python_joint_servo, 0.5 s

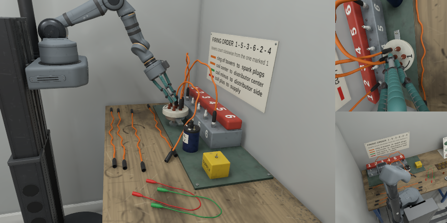R joints -100 102 55 104 -125 24 172, 550 42 149, 49 -33 -81, -82 -49 -30, 20. Torso joints 937. Base. Camera 174 -991 515, 29 88 -37, 95 -31 3
arm.servo_j([-1.746, 1.785, 0.960, 1.808, -2.189, 0.422, 2.998])
arm.gripper.move(0.020)
torso.move(0.937)
base.move(0.000, 0.000, 0.000)

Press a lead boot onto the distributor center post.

arm.servo_j([-1.741, 1.786, 1.023, 1.759, -2.203, 0.418, 3.010])
arm.gripper.move(0.010)
torso.move(0.936)
